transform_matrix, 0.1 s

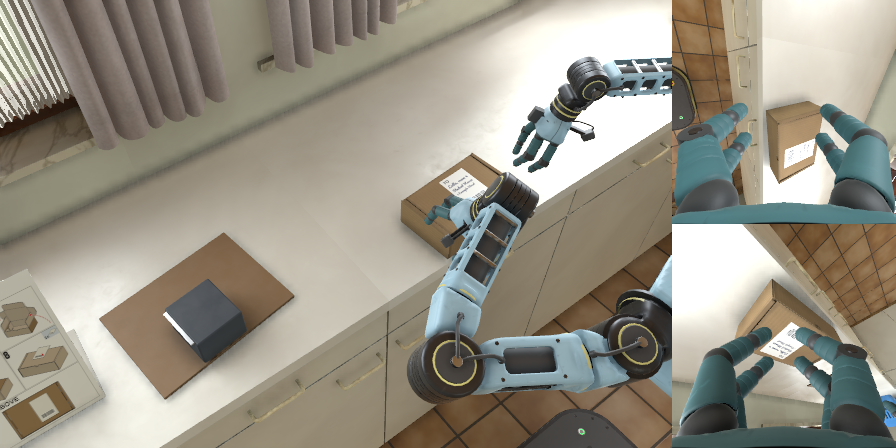R 519 -63 172, 21 32 -92, -71 70 8, 23, tips 19 -20 131, 19 20 131, -19 20 131, -19 -20 131. L 445 225 190, 50 3 -87, 86 6 50, 75, tips 18 46 131, 19 -46 131, -19 -46 131, -19 45 131. Base. Camera -76 809 1119, 55 -34 -76, -57 -82 -5
right matrix: -0.674 -0.707 0.212 0.519 -0.634 0.702 0.324 -0.063 -0.378 0.084 -0.922 0.172; gripper: 0.023; thumb: 0.019 -0.020 0.131; index: 0.019 0.020 0.131; middle: -0.019 0.020 0.131; ring: -0.019 -0.020 0.131
left matrix: -0.070 0.864 0.499 0.445 0.998 0.061 0.033 0.225 -0.002 0.500 -0.866 0.190; gripper: 0.075; thumb: 0.018 0.046 0.131; index: 0.019 -0.046 0.131; middle: -0.019 -0.046 0.131; ring: -0.019 0.045 0.131
base: 0.000 0.000 0.000

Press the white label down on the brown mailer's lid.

right matrix: -0.787 -0.579 0.214 0.484 -0.554 0.815 0.168 -0.120 -0.272 0.014 -0.962 0.196; gripper: 0.024; middle: -0.019 0.020 0.132
left matrix: -0.070 0.863 0.500 0.445 0.998 0.062 0.034 0.225 -0.002 0.501 -0.866 0.190; ring: -0.019 0.046 0.131
